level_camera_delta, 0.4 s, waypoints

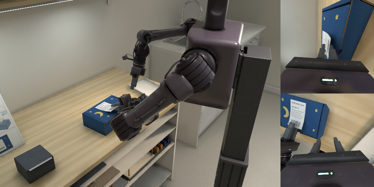R -31 698 1328, -22 96 -16, 22 21 95, 44. L -128 747 1179, -75 43 51, 35 90 -24, 14. Base. Camera 850, 1 49 87, 100 -1 0

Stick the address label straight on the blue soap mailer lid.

R500500500500500500500 L519485489496500492500 B500500500
